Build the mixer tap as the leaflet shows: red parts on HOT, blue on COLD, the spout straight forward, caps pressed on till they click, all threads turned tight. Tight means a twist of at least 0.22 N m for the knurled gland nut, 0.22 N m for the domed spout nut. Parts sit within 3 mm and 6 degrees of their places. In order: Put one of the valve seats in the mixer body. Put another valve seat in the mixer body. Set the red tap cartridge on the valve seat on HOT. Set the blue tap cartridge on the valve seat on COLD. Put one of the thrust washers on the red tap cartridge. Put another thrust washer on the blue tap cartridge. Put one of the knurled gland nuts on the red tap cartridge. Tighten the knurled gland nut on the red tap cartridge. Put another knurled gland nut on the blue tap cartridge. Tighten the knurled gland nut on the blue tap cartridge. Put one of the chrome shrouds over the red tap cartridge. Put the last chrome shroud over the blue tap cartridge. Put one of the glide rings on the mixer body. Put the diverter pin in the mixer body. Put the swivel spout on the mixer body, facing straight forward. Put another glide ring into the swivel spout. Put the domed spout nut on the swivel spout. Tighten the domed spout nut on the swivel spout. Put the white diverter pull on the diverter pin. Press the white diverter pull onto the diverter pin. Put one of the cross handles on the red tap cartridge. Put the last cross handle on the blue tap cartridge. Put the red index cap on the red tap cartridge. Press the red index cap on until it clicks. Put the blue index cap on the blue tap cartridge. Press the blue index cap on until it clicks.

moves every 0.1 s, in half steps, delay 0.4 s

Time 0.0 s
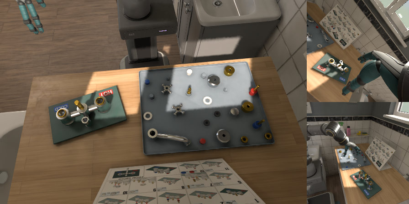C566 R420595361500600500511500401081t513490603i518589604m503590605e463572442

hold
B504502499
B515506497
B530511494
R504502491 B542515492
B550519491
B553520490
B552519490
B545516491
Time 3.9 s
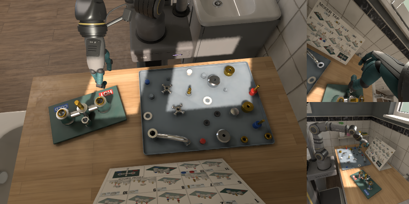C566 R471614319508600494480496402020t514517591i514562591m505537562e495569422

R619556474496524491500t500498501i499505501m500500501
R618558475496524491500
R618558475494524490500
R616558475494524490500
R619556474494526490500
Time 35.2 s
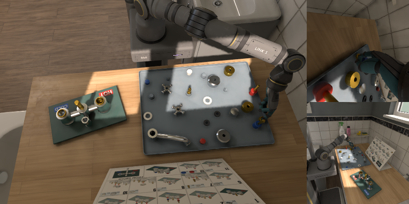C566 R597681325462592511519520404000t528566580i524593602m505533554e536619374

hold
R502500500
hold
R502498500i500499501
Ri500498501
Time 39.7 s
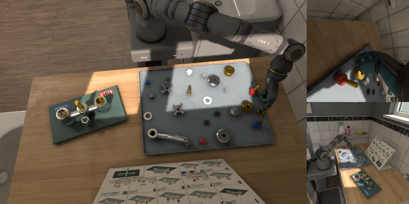C566 R599680335462592511519519404000t528566580i524593602m505533554e535614376

hold
hold
hold
R496498499
R494498499
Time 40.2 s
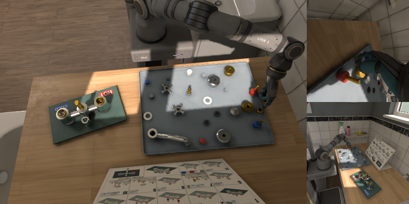C566 R599680336462592511519520404000t528566580i525592602m505533554e535614376

R492496498i500499500
R492496500i499500500
R492494500
R494494501
R494488499
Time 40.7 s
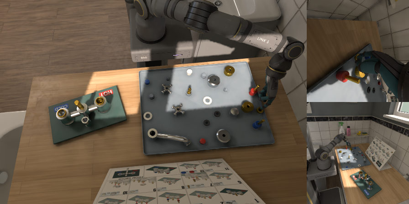C566 R599680336462592511519520404000t528566580i525592602m505533554e535613376

R494484499
R496478499
R498476500
R498482500
hold
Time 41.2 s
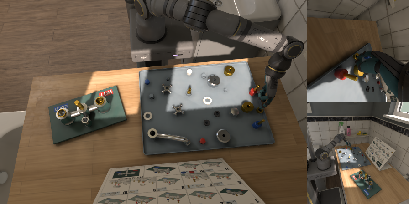C566 R597678336462592511519520404000t528566580i524592602m505533554e533611375

hold
hold
hold
Rt499494506i498500500m500501500
Rt497477519i494499501m500501503
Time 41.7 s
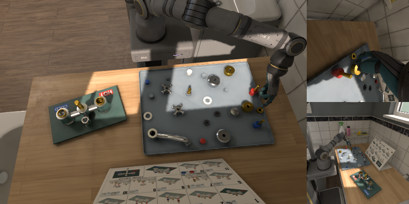C566 R597675336462592511519520404000t528566580i524592602m505533554e533610376

Rt491445527i491498502m500502506
Rt489436519i492497502m500501505
Rt488446506i494497501m500502506
Rt492468496
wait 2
Rt499497499
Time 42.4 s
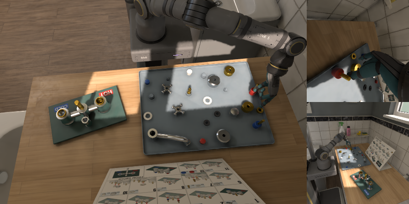C566 R597675336462592511519520404046t517505607i514590604m505535560e533610376

hold
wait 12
R500482492500500498500t500509500i500494501
R502462484500500492500t500513496i500489495
R504434474498504481500t500516489i500488491
R506414466497506469500t500513487i500491488e461462491
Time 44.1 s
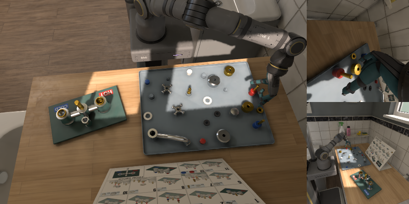C566 R597675336462592511519520404060t513489603i513587604m505536562e533610376

R507398461497508460500t500512491i500492489e449458489
R506402456496510454500t501509496i501490494
R505452458496510452500t500501500i500499500
R504512464495510452500t500501499i500501499
R499570477495510452500t500502499i500497499
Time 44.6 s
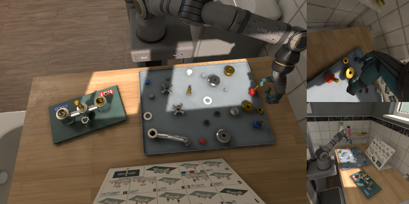C566 R599661331478597511519515403031t513510592i513570594m505536562e527604375

R494600490496510452500t500502499
R492608498498510454500i500498500e460506479
R491604502497508458500i500499500e473512482
R493584503499506469500t500503500i500497499m500500498
R495560505499502477500t500499500i500499500m500501500
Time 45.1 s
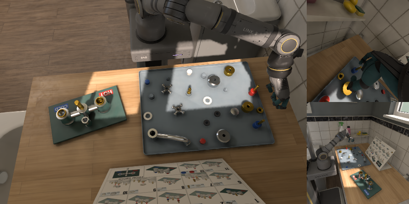C566 R601664324515599507515504401023t513515590i513564591m505536562e515599371

R495532503t500501500i500497500m500500499
Ri500501500m500500501
Ri500501500
hold
hold
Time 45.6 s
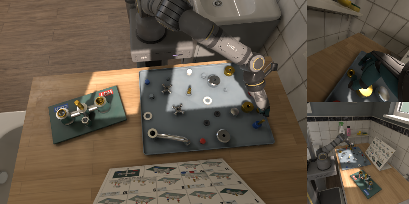C566 R601681324537593504512500401022t513515590i514562591m505537562e512602368

R500500498
R503502497
R505504497
R507504497
R507502497
R507504497
R505506497
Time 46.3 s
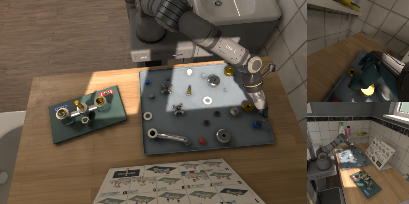C566 R601682324537593504512500401021t513516590i514563591m505536562e512603368

R502508498
R500510500
R498510500
R498512500
R498512500
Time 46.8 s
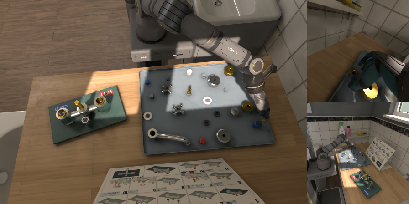C566 R603684323537593504512500401021t513516590i514563591m505536562e514604367

R498512500
R498512500
R498510500
R498508500
R498506500
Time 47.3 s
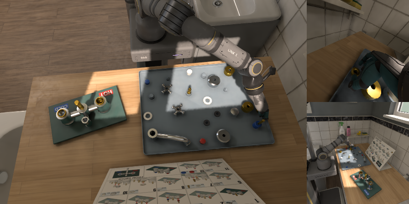C566 R603686323537593504512500401021t513516590i514563591m505536562e514606367

R498504500
R498504500
R498506500
R498508500
R498498500
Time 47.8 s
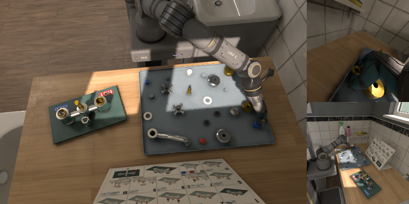C566 R603689323537593504512500401021t513516590i514563591m505536562e515607366

Rt500499501
hold
hold
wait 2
R500494500
R500492500t500503500i500497500
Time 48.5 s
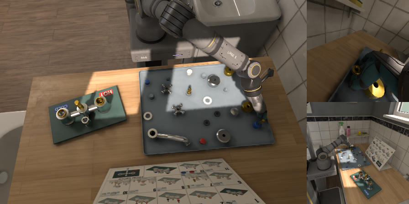C566 R603689323537593504512500401021t514516591i514563591m505536562e515607366

R500492500t500505500i500495500
R498494500
Ri501495500
Rt501502500i501495500
Rt501502500i501495500
Rt501500500i499500500
Rt500500499i500498499m500500499
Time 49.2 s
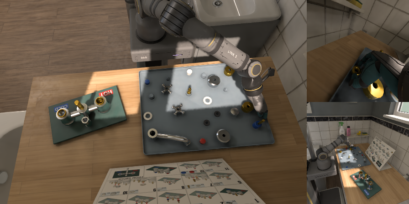C566 R603688323537593504512500401014t514520591i514558591m505536562e515606367

Rt499502498i500497498m500500497
hold
Rt500504499i501496499m500500497
Rm500500497
hold
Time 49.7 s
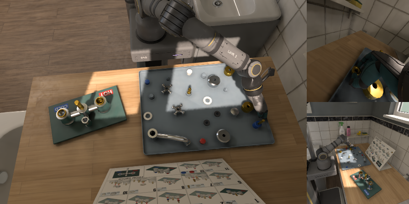C566 R603688323537593504512500401013t514521590i515555591m505536561e515606367

Rm500500497
R498498500
R498486500500502500500
R496470499
R488446499500508500500
R470430495500512500500t500501499m500501499
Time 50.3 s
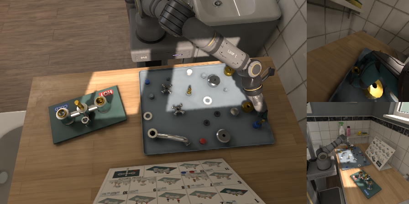C566 R603687323537593504512500401012t514522590i515555592m505537556e515606367

R438432492500518500500t500500499i500497499m500501500
R407446487500522500500m500500501
R383462484500524500500t500501499e432440530
R371474483502526500500t500502499i501497498e431444534
R369482483502524500500t500503499i501496498e434450538
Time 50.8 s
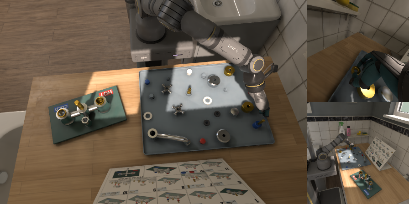C566 R601680323537593503507500400011t514522591i515555592m505537555e512601369

R367486482502524500500m500501499e443452544
R367486482500524500500t500503499i501495498m500501498e450454550
R367486482500526500500e457458554
R367486482500526502500m500500498
R367486482502526502500i500495498
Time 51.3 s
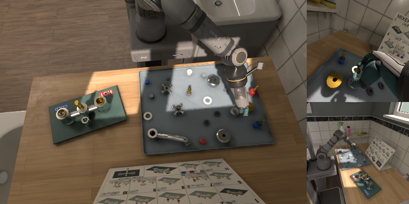C566 R574671319538593495488500401012t514522591i515555591m505537556e496585378

R367486482502526502500
R368486485502526500500
R369486489500524500500
R369486491500524500500i501496498
R368486493500524500500t500502499i501496499
